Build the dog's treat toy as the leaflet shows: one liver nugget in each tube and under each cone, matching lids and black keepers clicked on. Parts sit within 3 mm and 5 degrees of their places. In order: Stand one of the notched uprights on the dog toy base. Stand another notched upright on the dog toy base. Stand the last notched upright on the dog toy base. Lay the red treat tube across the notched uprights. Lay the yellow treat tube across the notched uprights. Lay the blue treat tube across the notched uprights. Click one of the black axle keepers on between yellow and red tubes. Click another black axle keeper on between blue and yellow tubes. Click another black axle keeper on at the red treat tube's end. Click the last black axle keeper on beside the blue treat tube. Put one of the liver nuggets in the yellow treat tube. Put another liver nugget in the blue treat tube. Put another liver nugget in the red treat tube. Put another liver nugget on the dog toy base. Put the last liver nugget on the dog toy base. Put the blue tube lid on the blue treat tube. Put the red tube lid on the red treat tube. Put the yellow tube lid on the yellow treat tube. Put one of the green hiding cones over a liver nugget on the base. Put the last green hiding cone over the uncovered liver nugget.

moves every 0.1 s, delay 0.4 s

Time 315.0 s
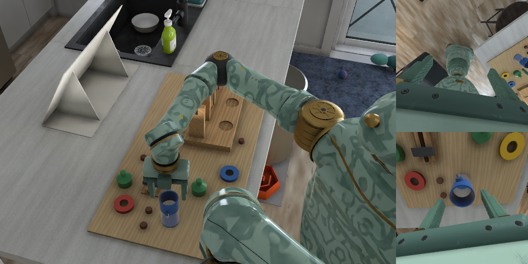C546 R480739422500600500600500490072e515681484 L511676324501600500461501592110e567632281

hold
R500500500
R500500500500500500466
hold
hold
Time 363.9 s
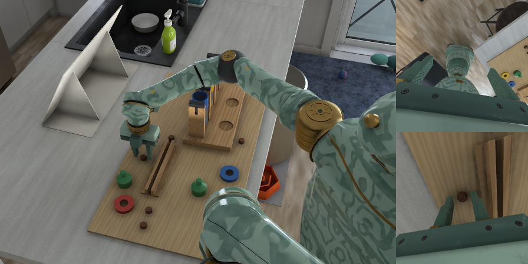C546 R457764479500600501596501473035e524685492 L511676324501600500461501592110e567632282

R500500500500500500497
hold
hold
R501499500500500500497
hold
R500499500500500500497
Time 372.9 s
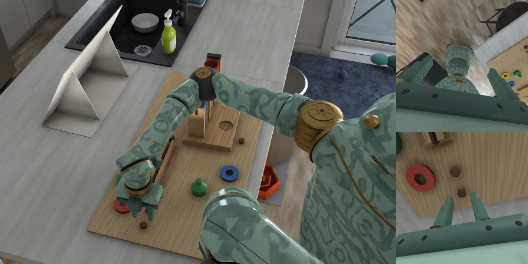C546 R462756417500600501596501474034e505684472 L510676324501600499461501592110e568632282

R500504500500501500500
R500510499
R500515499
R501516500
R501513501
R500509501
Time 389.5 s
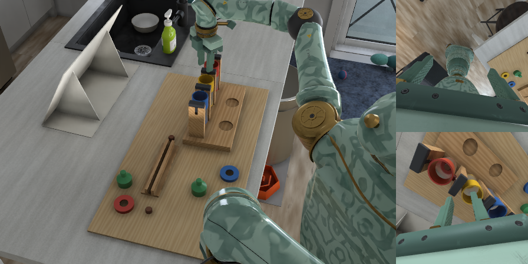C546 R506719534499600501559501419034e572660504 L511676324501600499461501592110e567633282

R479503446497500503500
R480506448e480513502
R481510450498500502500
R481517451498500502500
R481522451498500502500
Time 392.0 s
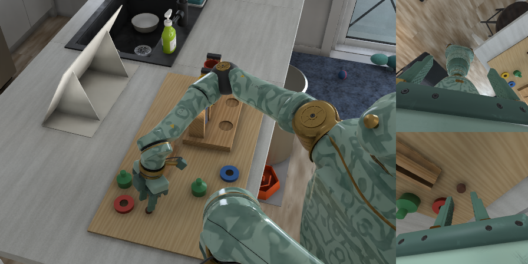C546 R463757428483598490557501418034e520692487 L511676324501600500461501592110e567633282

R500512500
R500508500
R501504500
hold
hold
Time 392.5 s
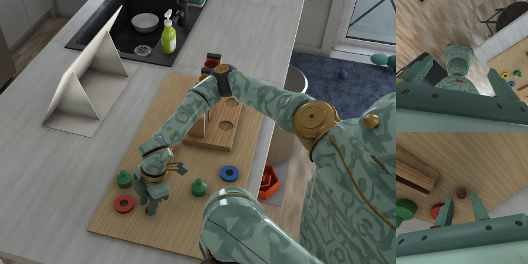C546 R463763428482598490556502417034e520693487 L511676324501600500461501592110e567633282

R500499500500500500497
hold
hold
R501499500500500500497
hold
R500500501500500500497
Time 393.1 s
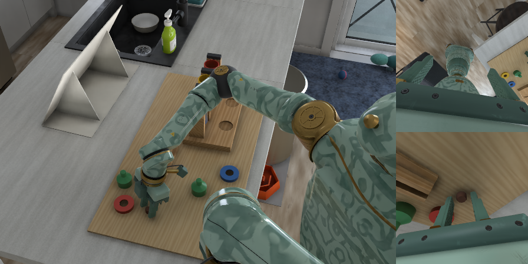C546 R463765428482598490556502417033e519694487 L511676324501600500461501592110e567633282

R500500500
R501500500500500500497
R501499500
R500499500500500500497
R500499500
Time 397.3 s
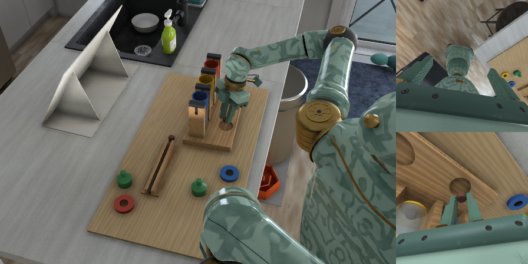C546 R523754510483598488559500419019e598672501 L511676324501600500461501592110e567633281

hold
R501505501
R501510501501500500500
R501509501
R500506501
hold
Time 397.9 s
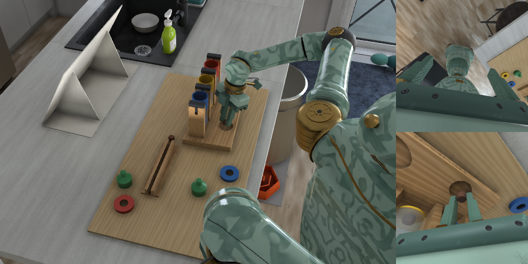C546 R523756509483598488559500419019e598673502 L511676324501600500461501592110e567633281

hold
hold
R501499499500500500507
hold
hold
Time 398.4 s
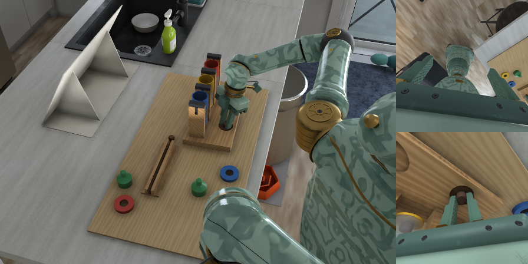C546 R524760510483598489559501419019e597675502 L511676324501600500461501592110e567633282

R500500500
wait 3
R501489500
R501476500e505491497
R501461500e508484495
R500450499e507480494
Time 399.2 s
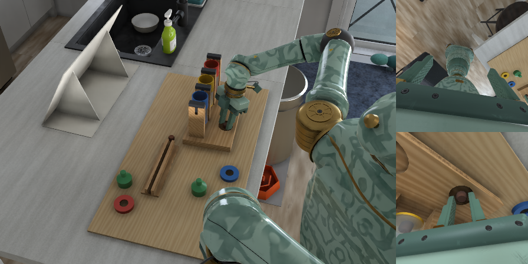C546 R524760510483598489559501419026e597675502 L511676324501600500461501592110e567633282

R500444499e506477493
R499445499500499499500e504476493
R493450497500498499500
R485458496501497498508
R474473494502495497500
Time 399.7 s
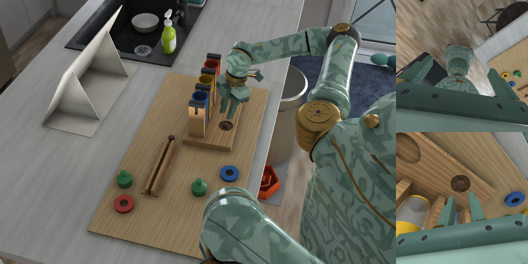C546 R524745510483598489559501419026e600668500 L511676324501600499461501592110e567633282

R464485492503492496500
R454494490504490496500
R448499489504490495500e441500510
R445501489505489495500e437505507
R446502489505489495500e438509503
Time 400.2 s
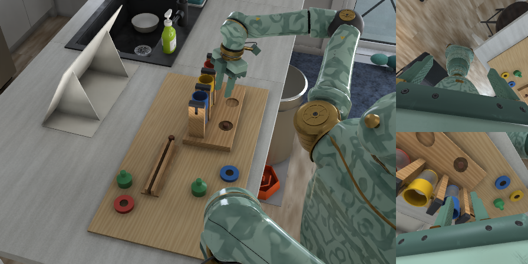C546 R520722509485598490561502421034e595657499 L511676324501600499461501592110e567633282

R452506490505491496500e445513500
R461513492504493497500
R474524495503494499500
R484535497
R493545499501499500500
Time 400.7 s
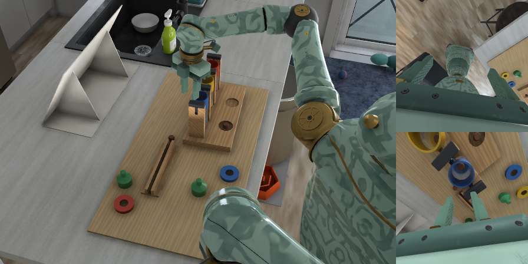C546 R492720503497600497576500435034e565657503 L510676324501600499461501592110e567633282

R498552500
R500553501
R500548501
R501537501
R501525500
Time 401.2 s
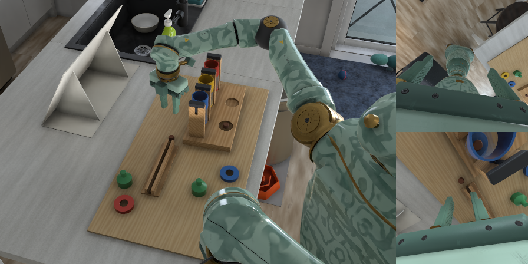C546 R479735501501600500581500441034e549666502 L511676324501600500461501592110e567633281

R501511500
R501503500
hold
hold
R500504500500499501500
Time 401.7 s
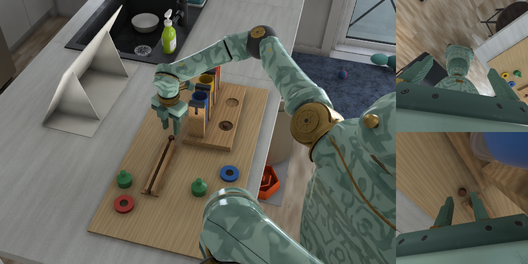C546 R479757501501600501581500441034e544672502 L510676324501600500461501592110e567633281

R499508499
R500512499
R500514500501500500500
R500512500
R500508500
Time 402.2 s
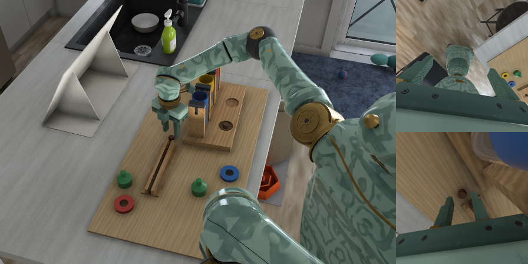C546 R479759501500600501582501442034e544673502 L511676324501600500461501592110e567633282

hold
hold
hold
R500499500500500500497
hold
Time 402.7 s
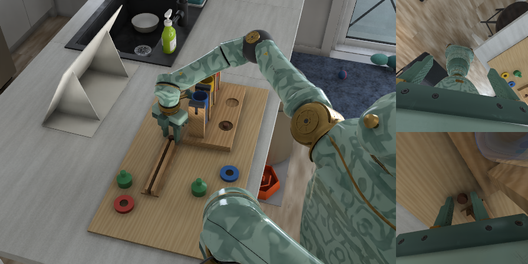C546 R478765501500600501582501442034e542675501 L510676324501600500461501592110e567633282

hold
R501500500500500501497
hold
R500499500500500500497
hold
R500500500500500500497
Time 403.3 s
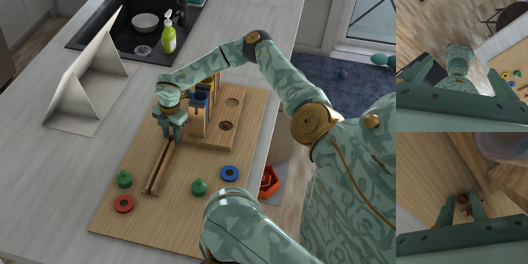C546 R478765501500600501582501442028e542675501 L511676324501600500461501592110e567633282

hold
R501500500500500500497
hold
R500499500500500500497
hold
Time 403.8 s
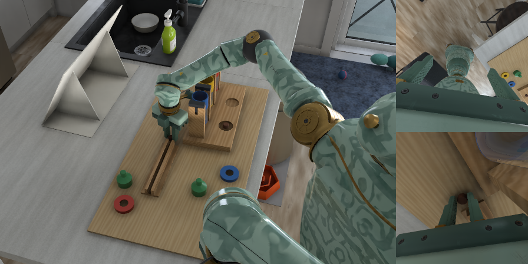C546 R478765501499600501582501442022e542675501 L510676324501600500461501592110e567633282

hold
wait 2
R501489499
R501477499
R501461500
R501451500e514486503
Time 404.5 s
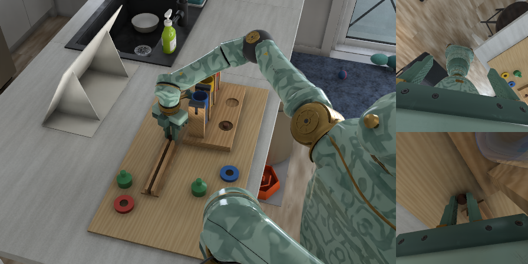C546 R478765501499600501582501442019e542675501 L511676324501600500461501592110e567633282

R502445500e515487503
R502444500e512485501
R503446501500499499500e510485500
R505450502
R510460507499498500500
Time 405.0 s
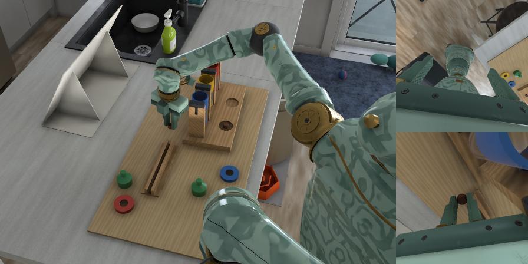C546 R479748501499600502582502442019e546670502 L511676324501600500461501592110e567633282

R518471513499496500500
R530481522500494500500
R539487529500492499500
R544492532500491499500
R545496533500491500500e538491498
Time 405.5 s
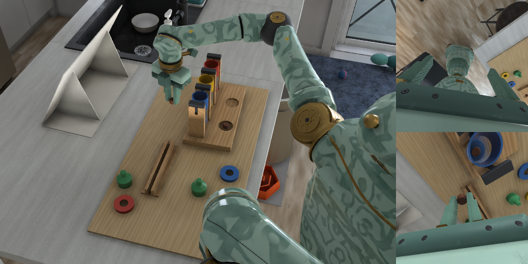C546 R482723503499600501583501444019e553662503 L510676324501600500461501592110e567633282

R545498533500491500500e537495498
R545499534499491499500
R545502534500491499500
R544505533500492500500
R540508530500492500500
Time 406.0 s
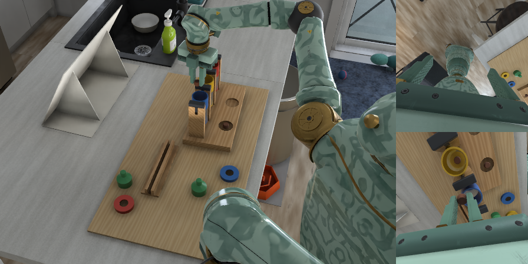C546 R503718518499600501590502457019e571653502 L511676324501600500461501592110e567633281

R535513527500493499500e518507498
R526524519500495499500
R517535513501497500500
R509545508501498500500
R505551505
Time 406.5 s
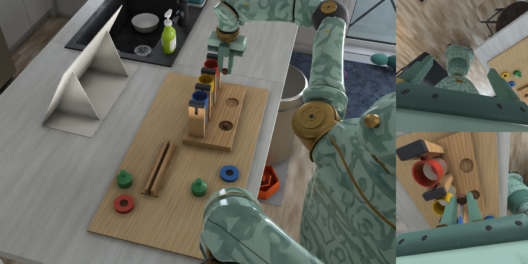C546 R525721534499600501596501472019e586652500 L511676324501600500461501592110e567633281

R503550503e494526509
R502545502e495525507
R500534501e496519505
R500523500e497513503
R500511500
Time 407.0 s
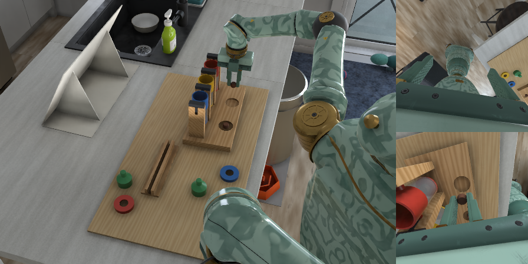C546 R532743540500600501597500476019e589661502 L511676324501600500461501592110e567633282

hold
hold
hold
R500503499
R499506498
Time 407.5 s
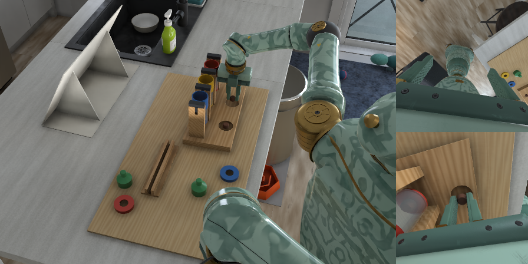C546 R532756540500600501597500476019e587670504 L511676324501600500461501592110e567633281

R499507498
R500505499
hold
R500501500
R500500500
hold
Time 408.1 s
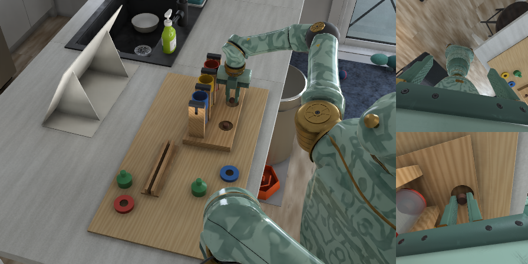C546 R532758540500600501597500476019e586671505 L511676324501600500461501592110e567633281

R500499500501500500507
hold
hold
hold
R501490500
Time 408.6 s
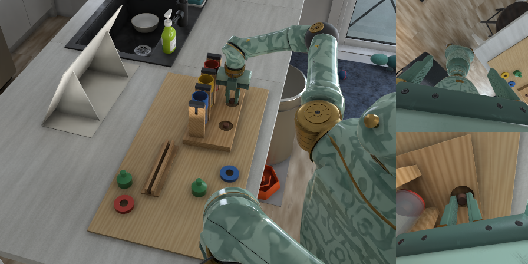C546 R532759540500600501597500476019e586671505 L511676324501600500461501592110e567633282

R501478499
R501463499
R501453498e508479494
R501447499499500500500
R501447498
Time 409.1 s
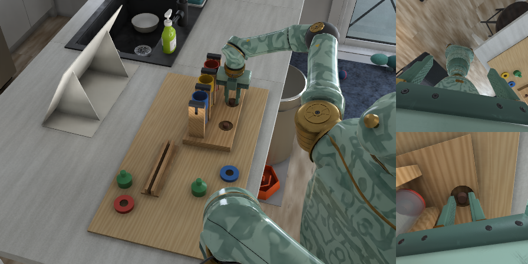C546 R532758540500600502597501476026e586670505 L511676324501600499461501592110e567633281

R500451494499499500500
R500458489499498500500
R499469481498497500500
R498480472496495500540e508491494
R497495462495493500540e510498496
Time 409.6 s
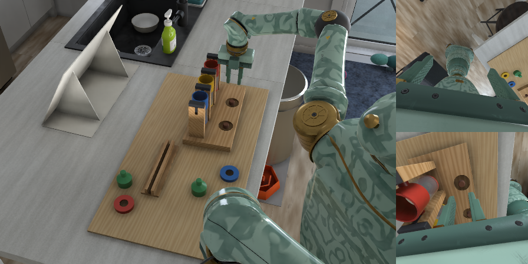C546 R532734539499600502597501476026e590658501 L511676324501600499461501592110e567633282

R497507455495492500532e511502497
R497518451495491499500e507507500
R496524451495491499500
R496527451494491500500
R496527451494491500500
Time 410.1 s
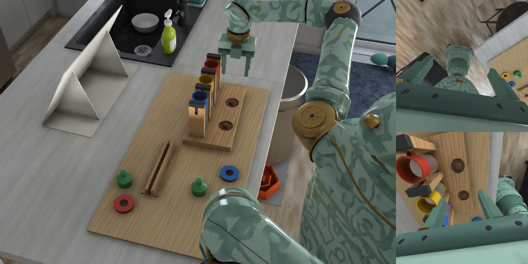C546 R531720528499600498599500483066e594651497 L511676324501600499461501592110e567633282

R497527451494491500500
R496527451495491500500e492516509
R496526451495491500500e488518510
R496526451495491500500e483517510
R497527451495491500500e479516509
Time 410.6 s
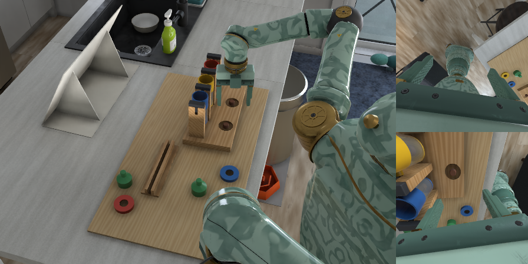C546 R528732502501599489600499499079e596655498 L511676324501600499461501592110e567633282

R497526452495491500500e475517509
R497523459495492500500
R498520467496494500500
R499517479497496500500
R499514489
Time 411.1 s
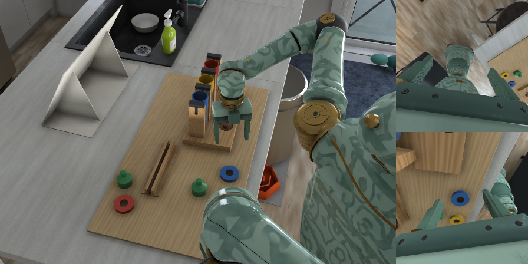C546 R526747477504598481599499515079e588664503 L511676324501600499461501592110e567633281

R500508496
hold
hold
hold
R500504501500500501500
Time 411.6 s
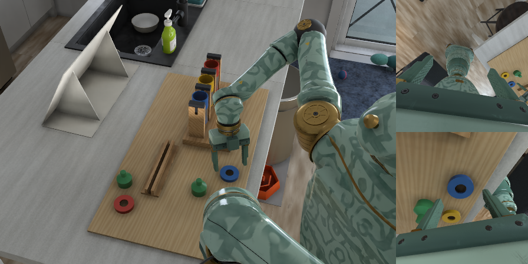C546 R525757462506597476597500525079e576669506 L511676324501600500461501592110e567633282

R500510501
R500514501
R500515501e493508501
R500512500
R500508500
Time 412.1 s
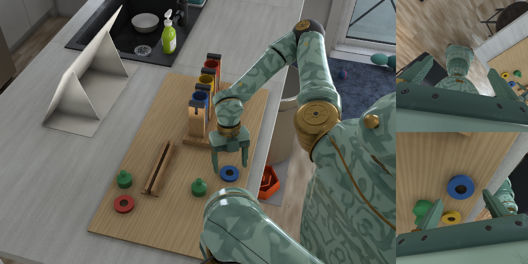C546 R525759462506597476597500525079e576670506 L511676324501600500461501592110e567633282

R500504500
hold
hold
R501500500500500500466
hold
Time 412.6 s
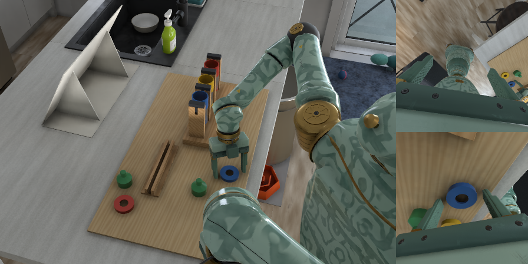C546 R525765462505597476597501525079e573672506 L511676324501600500461501592110e567633282

hold
hold
R500499500
hold
hold
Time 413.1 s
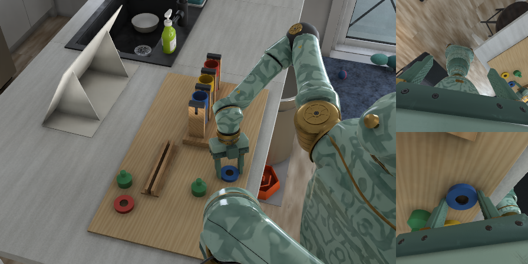C546 R525766462505597476597501525058e573673506 L511676324501600500461501592110e567633282

hold
R500490501
R499478504500501501500
R495464511501503501500
R492454518501506502500e526487495
R490449522502507502500e527488494
R489448524502507502500e522488494
R489448524501507502500e516486493
R488449524501508502500e512486494
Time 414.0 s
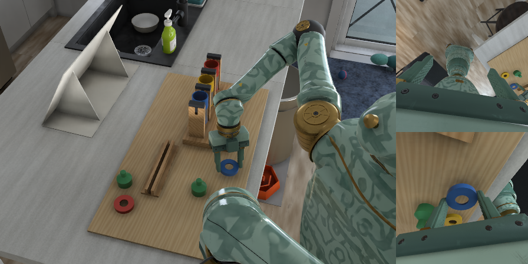C546 R524757464504597476597502523058e578669506 L511676324501600500461501592110e567633282

R488455524501508502500e507488495
R487462526502508502500e504490497
R483472535502510503500e500492498
R478481544503513504500e496496500
R476486549504515505500e492499502
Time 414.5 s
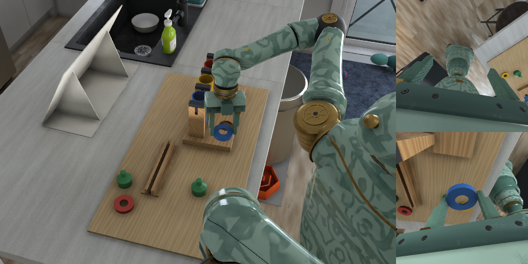C546 R518731476497598479599505510058e589662502 L511676324501600500461501592110e567633282

R477488547504515505500
R483495537503511504500
R489504524502507503500
R493510514502505502500
R496512509
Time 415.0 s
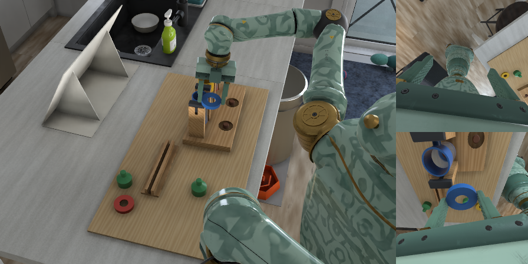C546 R509717495488598484599511490058e588659502 L511676324501600500461501592110e567633281

R498509504
hold
R500500500
hold
R501501500
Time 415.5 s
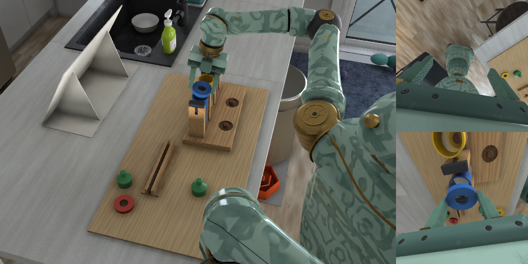C546 R503719508482598490596516478058e584660503 L511676324501600500461501592110e567633281

R500507500500501501500
R500512500501501501500
R500510500
R500506500
R498502501
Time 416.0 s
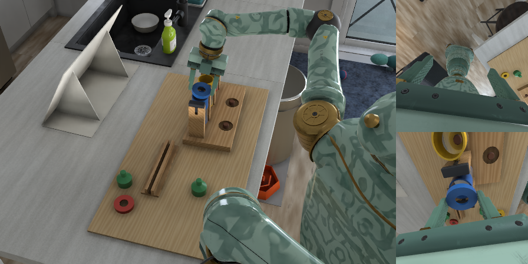C546 R503720508482598490596516478058e584661503 L511676324501600500461501592110e567633281

R497500501
R498500502
R499500503499500500500
R500501502497500497500
R500502501494500494500e487503502
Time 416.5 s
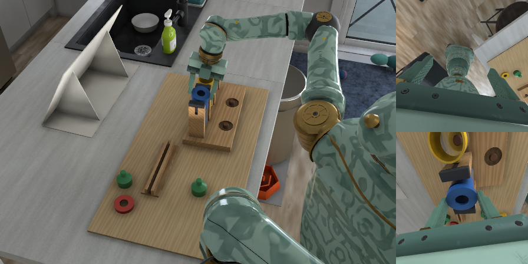C546 R502724508481598491596517477058e584662504 L511676324501600500461501592110e567633281

R499503500491500492500
R499503500489500491500
R501504499493500494500
R502504499
hold
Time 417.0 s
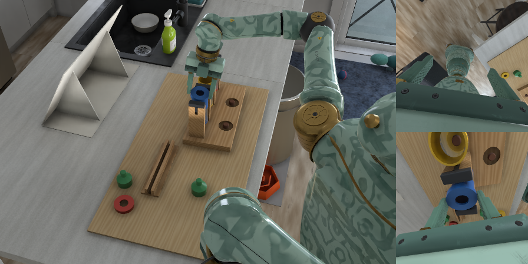C546 R502725509486598485597510477058e581663504 L511676324501600500461501592110e567633281

hold
hold
hold
hold
R501501500
